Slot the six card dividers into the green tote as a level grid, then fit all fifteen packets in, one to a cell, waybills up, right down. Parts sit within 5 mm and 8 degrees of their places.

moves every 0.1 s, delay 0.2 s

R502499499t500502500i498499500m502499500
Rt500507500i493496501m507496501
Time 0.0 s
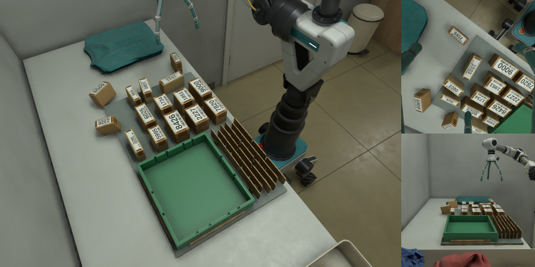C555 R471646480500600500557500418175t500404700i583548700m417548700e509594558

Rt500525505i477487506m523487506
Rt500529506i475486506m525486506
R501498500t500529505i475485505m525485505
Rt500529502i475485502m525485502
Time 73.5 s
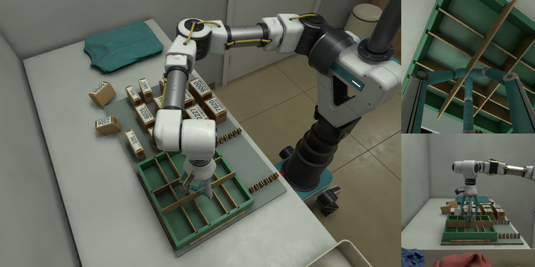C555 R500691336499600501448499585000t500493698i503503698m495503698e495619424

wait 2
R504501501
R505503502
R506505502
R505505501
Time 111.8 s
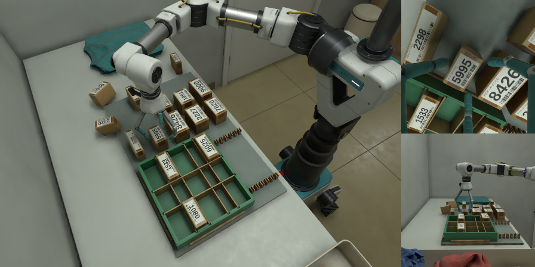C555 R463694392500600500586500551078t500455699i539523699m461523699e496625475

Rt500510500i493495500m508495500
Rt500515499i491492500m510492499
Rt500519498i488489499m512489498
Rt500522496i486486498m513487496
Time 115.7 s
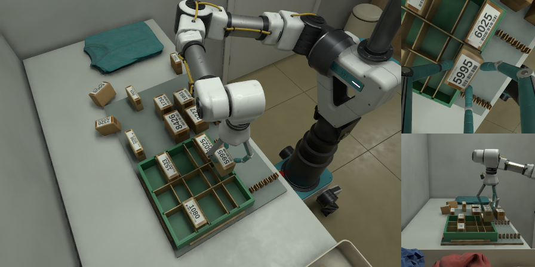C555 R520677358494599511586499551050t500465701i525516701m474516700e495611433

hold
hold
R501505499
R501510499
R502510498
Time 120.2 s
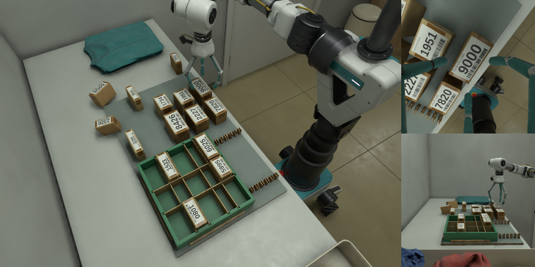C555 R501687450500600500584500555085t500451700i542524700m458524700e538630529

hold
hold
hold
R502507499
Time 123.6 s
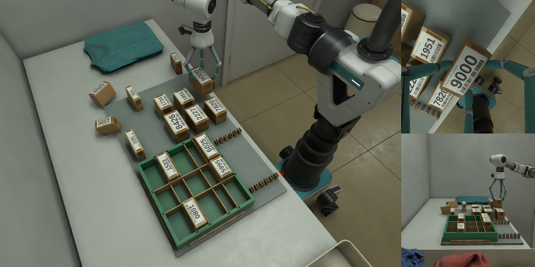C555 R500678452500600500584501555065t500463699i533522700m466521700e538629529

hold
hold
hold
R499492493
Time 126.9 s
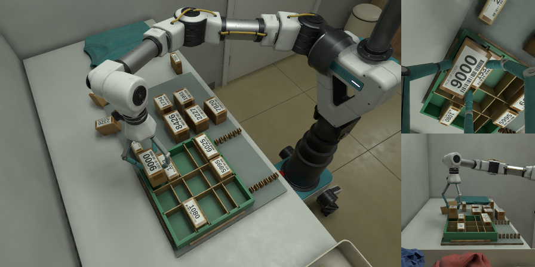C555 R462680355505600494585499552065t500463699i533522700m466521700e493620441

R500506502
R500505502
R501507501501500500500
R503511497503500501500
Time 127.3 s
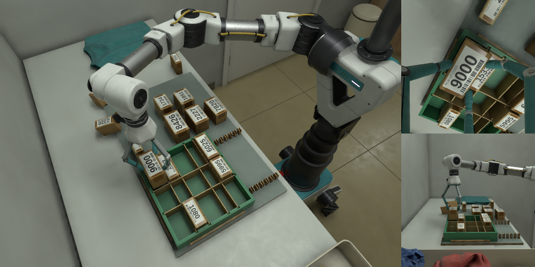C555 R462682355505600494585499552065t500463699i533522700m466521700e492621441

R504514494506500503500
R505515494506500504500
R505514495505500504500
R504512497
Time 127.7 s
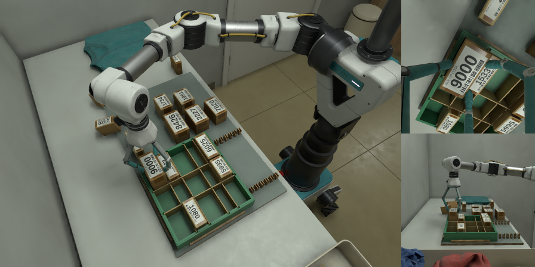C555 R462686355504600497585498552065t500463700i533522700m466521700e493622440

R503510498502500501500
R502506499
hold
hold
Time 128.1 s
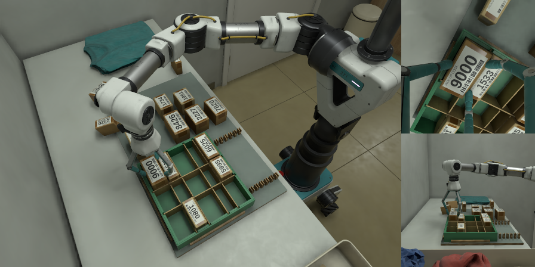C555 R463690354501600501585498552065t500463700i533522700m466521700e493623437

hold
Rt500501500i500498500m501498500
R501498500i500499500m500499500
R501496500t500499500i501500500m499500500
R502493500m499500500
R504483502t500500499i501500500m499500500
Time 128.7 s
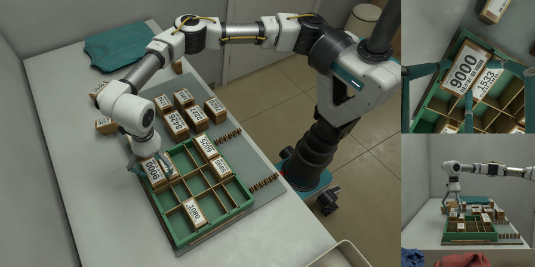C555 R463691354501600502585498552068t500461700i534523700m465522700e493623437

R507475507t500499500i502501500m498501500
R516475520t500495500i505502500m495502500
R527482535t500490500i510503499m491504499
R540491552t500492500i507502500m494502500e501497561
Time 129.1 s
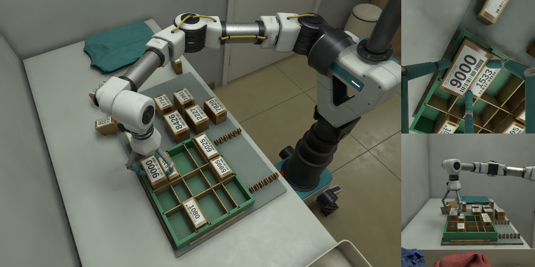C555 R464688354501600502585498552071t500459699i535523700m464523700e493622437

R549495564500499500500t500496500i503500500m497500500e505500574
R555497572i500499500e510503580
R558498575t500501500m501499500e516504583
R559499576
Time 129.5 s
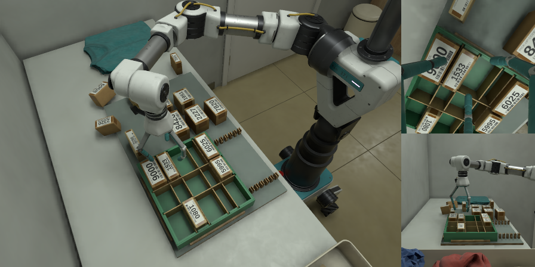C555 R473684368500600501585499552087t500450700i543526700m457525700e493620454

R560499576500499499500
R560499576
R559499576
R556502572
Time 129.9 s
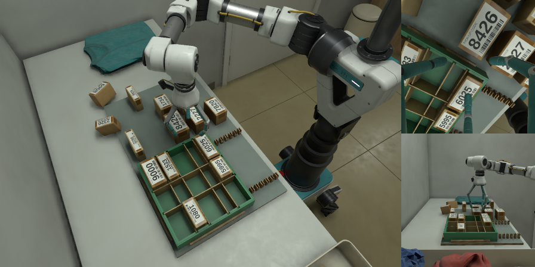C555 R491683393500600500585500553086t500451700i543525700m457524700e498621480

R552506566
R542511552
R530514537501499499500
R518510520
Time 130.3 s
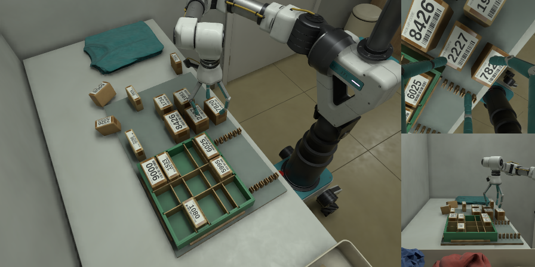C555 R508684416500600500584501553086t500451700i543525700m457524700e511625504

hold
R504501502500500500500
hold
hold
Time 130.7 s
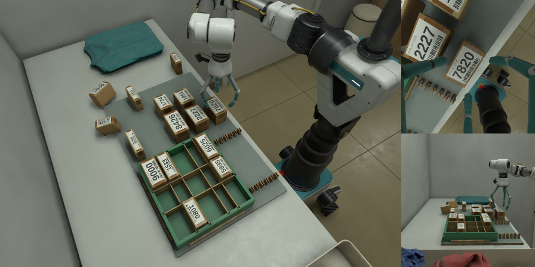C555 R516688426500600500584500554086t500451700i543525700m457524700e518627513

hold
R501507500
R500515500
R501518500
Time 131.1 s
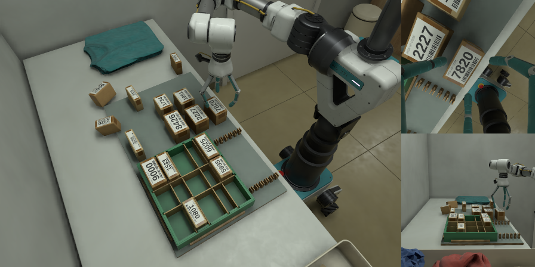C555 R516688426500600500584500554086t500451700i543525700m457524700e519627514

R501516500
R501510499
hold
hold
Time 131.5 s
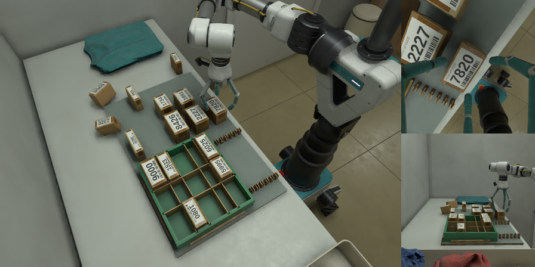C555 R516693426500600500584500554086t500451700i543525700m457524700e519628514

hold
hold
Rt500513500i490494500m510494500
hold
Rt500511500
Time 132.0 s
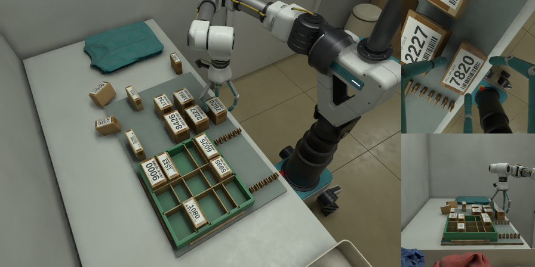C555 R516694426500600500584500554086t500451700i543525700m457524700e519629514

R502499500t500509499i495497499m505497499
Rt500514499i493495499m507495499
Rt500518497i491492498m509493498
Rt500520497i490490498m511490498
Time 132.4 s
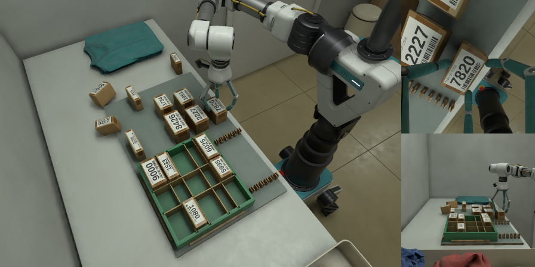C555 R516694426500600500584500554069t500460700i535521700m465521700e519629514

Rt500521496i489486497m512487497
Rt500523495i488483496m512483496
hold
hold
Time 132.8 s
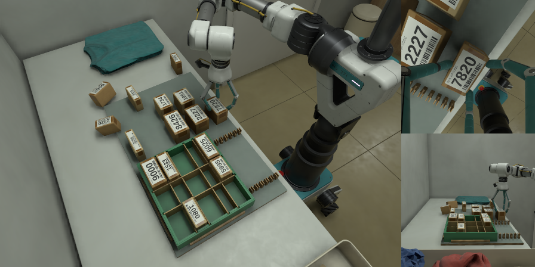C555 R516694426500600500584500554066t500463700i534522700m466522700e519629514

R501489499
R501478499
R501462499e500490500
R502451499e498486496
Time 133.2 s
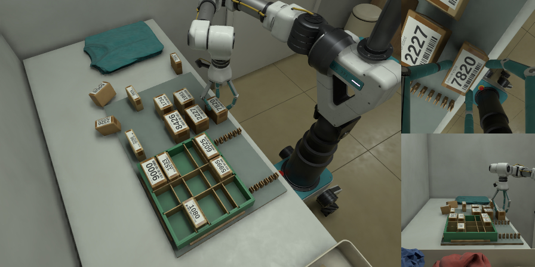C555 R516693426500600500584500554065t500463700i534521699m467522699e519629514

R502451499
R502458499
R501473500
hold
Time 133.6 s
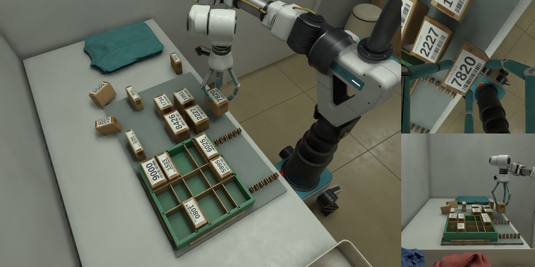C555 R516679426500600500584500554065t500463700i534521699m467522699e518625513

hold
R502497499
hold
hold
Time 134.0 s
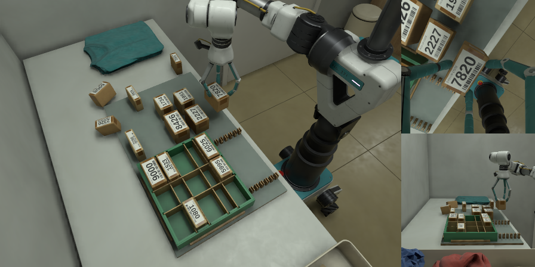C555 R516675426500600500584500554065t500463700i534521699m467522699e518623512

R499491491
R496484480501500500500
R491480460501500501500
R487481442502500501500e461480443
R483486425502501502500
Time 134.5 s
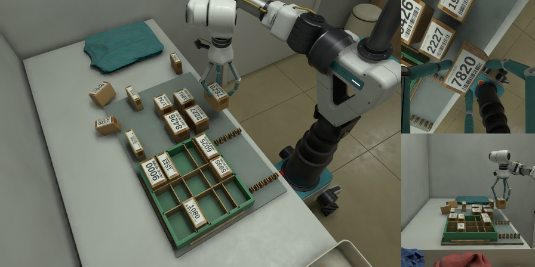C555 R515673424500600500584500554065t500463700i534521699m467522699e515622509

R480492415
R479496410501501502500
R479499409501501502500
R479499408501501502500e480489413
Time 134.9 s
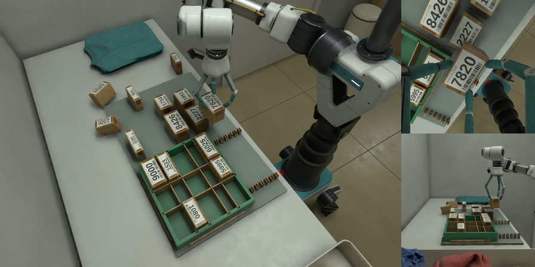C555 R510668404499600502585499553065t500463700i534521699m467522699e502615487

R479499408501501502500e488488412
R479499408501501502500
R479499409501501503500
R478499409501501503500
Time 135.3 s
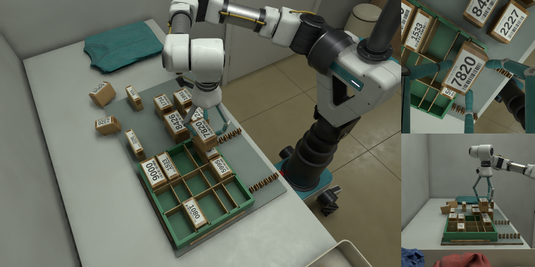C555 R503668374498600505585499552065t500463700i534521699m467522699e494611457

R477500409
R478499409501501502500
R479499411501501503500
R481500422
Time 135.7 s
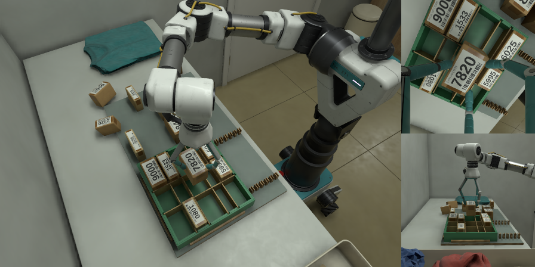C555 R495668341497600507586499551065t500463700i534521699m467522699e498609420

R485504436
R489515458
R493525476499500502500
R497529490
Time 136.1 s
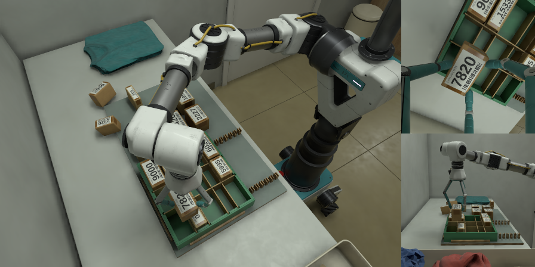C555 R489669317496599509586499551065t500463700i534521699m467522699e509609396

R499526497
R501516500
R501508500
hold
